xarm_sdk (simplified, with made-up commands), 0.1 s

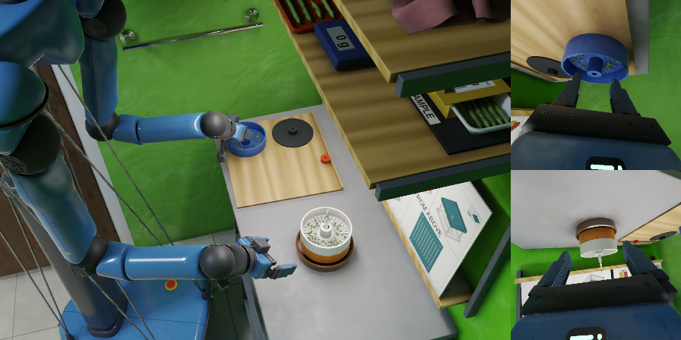R 520 -118 135, 51 55 -66, -73 68 0, 94. L 357 371 78, 20 64 -74, -95 30 0, 54. Base. Camera 599 -849 1258, -11 67 -74, 99 12 -4
right.set_servo_cartesian([519.9, -118.0, 134.8, -179.8, 48.9, -132.9])
right.set_gripper_position(850)
left.set_servo_cartesian([356.6, 371.3, 78.0, -180.0, 42.3, -107.5])
left.set_gripper_position(489)
base.move(0.0, 0.0, 0.0)

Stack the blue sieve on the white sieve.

right.set_servo_cartesian([520.0, -118.0, 135.0, -179.9, 48.9, -132.9])
left.set_servo_cartesian([357.5, 372.6, 75.9, -180.0, 42.3, -107.5])
base.move(0.0, -0.1, 0.0)
